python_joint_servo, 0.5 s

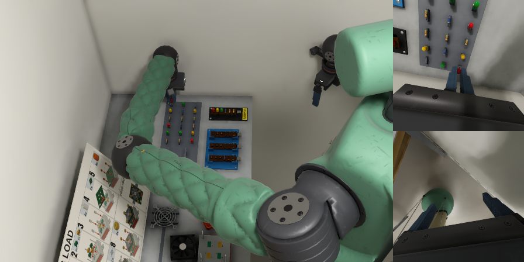R joints -19 28 16 132 35 -113 7, 424 -465 978, 1 1 -100, 1 -100 -1, 110. L joints 65 5 -89 59 69 -76 6, 862 -141 902, 0 0 -100, 78 62 0, 9. Torso joints 923. Base. Camera -105 630 2359, 44 -40 -80, -73 -68 -6
right.servo_j([-0.338, 0.490, 0.285, 2.296, 0.608, -1.974, 0.129])
right.gripper.move(0.110)
left.servo_j([1.137, 0.080, -1.558, 1.036, 1.197, -1.332, 0.099])
left.gripper.move(0.009)
torso.move(0.923)
base.move(0.000, 0.000, 0.000)

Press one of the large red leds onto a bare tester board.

left.servo_j([1.119, 0.180, -1.584, 1.331, 1.150, -1.377, 0.297])
left.gripper.move(0.006)
